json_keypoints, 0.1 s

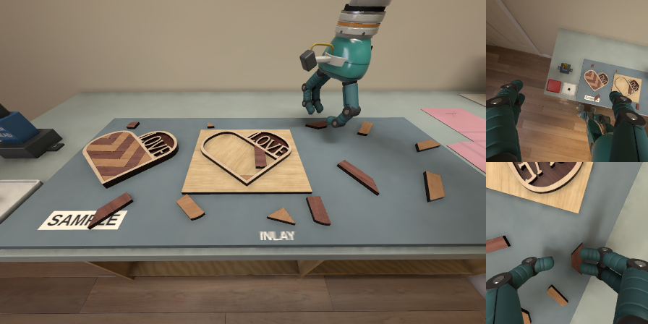R 515 -174 51, 0 1 -100, 95 31 0, 34, tips 0 -26 130, 12 25 130, -12 25 130. L 323 434 496, 41 7 -91, 17 -99 0, 126, tips 0 75 145, 12 -74 147, -12 -74 147. Base. Head 0 45. Camera 189 0 238, 71 0 -71, 0 -100 0
{"right": {"points": [514.4, -175.3, 170.9, 489.0, -182.8, 50.8, 540.2, -166.2, 51.0], "thumb": [0.0, -26.2, 129.6], "index": [11.5, 24.8, 130.5], "middle": [-11.5, 24.8, 130.5]}, "left": {"points": [274.6, 425.2, 605.5, 335.6, 361.6, 496.1, 311.2, 505.6, 496.3], "thumb": [0.0, 75.1, 145.5], "index": [11.5, -74.1, 146.5], "middle": [-11.5, -74.1, 146.5]}, "base": [0.0, 0.0, 0.000], "head": [0.000, 0.787]}

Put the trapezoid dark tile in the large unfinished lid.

{"right": {"points": [514.5, -178.3, 173.9, 492.3, -185.2, 53.1, 543.5, -168.6, 54.8], "thumb": [0.0, -26.6, 130.1], "index": [11.5, 25.1, 131.0], "middle": [-11.5, 25.1, 131.0]}, "left": {"points": [274.5, 425.0, 605.6, 335.5, 361.5, 496.2, 311.1, 505.5, 496.4]}, "head": [0.001, 0.785]}
